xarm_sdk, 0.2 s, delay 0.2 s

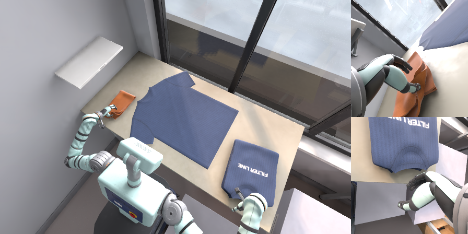R 272 -502 131, -50 34 -80, 55 -59 -59, 43, tips 13 12 104, 18 67 105, 3 67 105. L 434 475 41, 40 -1 -92, -92 3 -40, 41, tips 13 -13 104, 18 -66 105, 4 -67 105. Base. Camera 140 -255 1151, 38 25 -89, 50 -87 -3
right.set_servo_cartesian([272.4, -502.0, 130.9, -143.5, 6.3, 47.5])
right.set_gripper_position(449)
right.move_thumb(12.7, 11.6, 104.0)
right.move_index(17.8, 66.8, 105.1)
right.move_middle(3.3, 66.7, 105.2)
left.set_servo_cartesian([434.0, 474.9, 40.9, -156.3, 0.1, -91.9])
left.set_gripper_position(434)
left.move_thumb(13.0, -12.8, 104.3)
left.move_index(17.8, -66.5, 105.0)
left.move_middle(3.7, -66.6, 105.3)
base.move(0.0, 0.0, 0.0)

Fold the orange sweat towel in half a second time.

right.set_servo_cartesian([272.5, -502.1, 131.0, -143.5, 6.3, 47.5])
right.set_gripper_position(443)
right.move_thumb(12.8, 11.6, 104.0)
right.move_middle(3.3, 66.9, 105.2)
left.set_servo_cartesian([433.0, 475.1, 38.2, -162.0, 0.0, -91.9])
left.set_gripper_position(364)
left.move_thumb(13.0, -16.3, 104.3)
left.move_index(17.7, -63.1, 105.0)
left.move_middle(3.7, -64.6, 105.3)
base.move(0.1, -0.2, 0.0)
